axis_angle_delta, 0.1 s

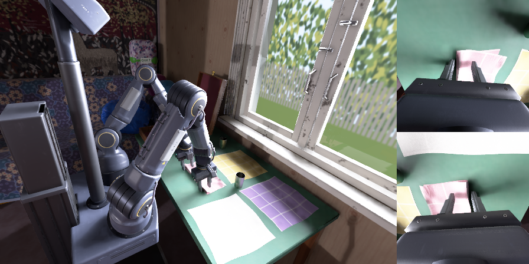R 413 -103 16, 13 0 -99, -99 1 -13, 40. L 417 74 16, 14 0 -99, 99 -2 14, 41. Base. Camera -26 -688 669, 49 75 -45, 85 -52 6

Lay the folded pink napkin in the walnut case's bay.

right position: 0.3 0.0 -0.3; rotation: 0.08 -0.99 -0.06 0.6; gripper: 3.7
left position: 0.3 0.0 -0.3; rotation: 0.12 -0.99 0.01 0.3; gripper: 3.3
base: 0.0 0.0 0.0
